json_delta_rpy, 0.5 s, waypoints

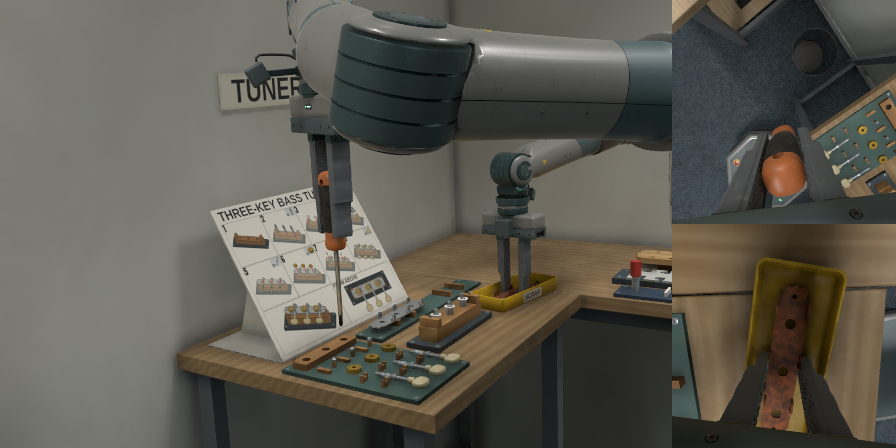R 457 -365 21, -1 0 -100, -95 32 1, 34. L 503 348 300, -1 0 -100, 80 -59 0, 33. Base. Camera 67 1153 475, 47 -86 -19, -88 -46 -6

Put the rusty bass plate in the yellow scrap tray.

{"right": {"position": {"x": 0.1, "y": -0.3, "z": -5.3}, "rotation": {"roll": -0.1, "pitch": -0.3, "yaw": 0.1}, "grip": 0.00}, "left": {"position": {"x": -0.2, "y": 0.5, "z": 0.1}, "rotation": {"roll": -0.1, "pitch": 0.0, "yaw": 0.0}, "grip": 0.18}, "base": {"forward": 0.1, "left": -0.1, "turn_left": 0.0}}
